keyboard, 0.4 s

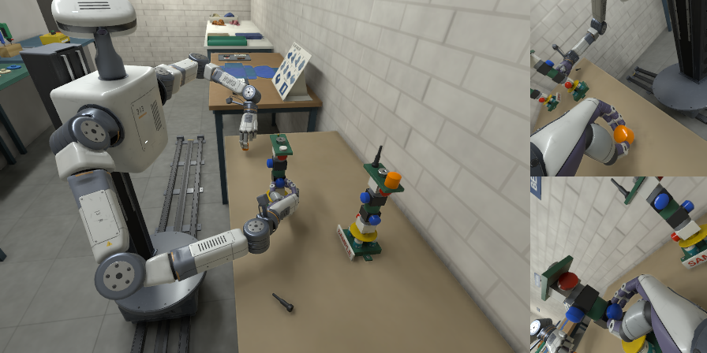R 66 536 697, -15 1 99, 99 0 15, 25, tips 15 24 125, 24 64 126, 6 65 125, -10 40 60, -22 40 55. L -75 616 1104, 0 100 0, 12 0 99, 24, tips 15 -26 124, 24 -66 125, 6 -65 125, -10 -42 56, -22 -41 51. Base. Camera 669, 1 59 81, 100 -3 0

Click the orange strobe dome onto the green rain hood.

R> d3 f1 s27 k2 q1 l1 z17 thumb 0 -5 0 index 0 10 -1 middle 0 8 0 ring 0 0 2 little 0 0 2 L> d15 r70 s44 q1 x15
